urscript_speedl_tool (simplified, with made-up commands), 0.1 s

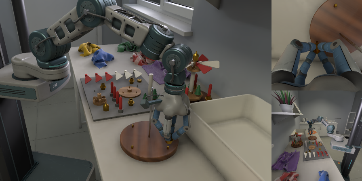R 123 475 628, 0 100 1, 35 -1 93, 15, tips 0 -16 157, 17 0 157, 0 18 157, -17 0 157. Base. Camera 563, 1 45 89, 100 -3 0

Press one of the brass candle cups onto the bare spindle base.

speedl(in_tool([0.001, -0.005, 0.003, 0.00, -0.01, 0.03]), a=5)
rq_move(255)
set_thumb([0.000, 0.000, 0.000])
set_index([0.000, 0.000, 0.000])
set_middle([0.000, 0.000, 0.000])
set_ring([0.000, 0.000, 0.000])
set_base([0.000, 0.000, 0.00])
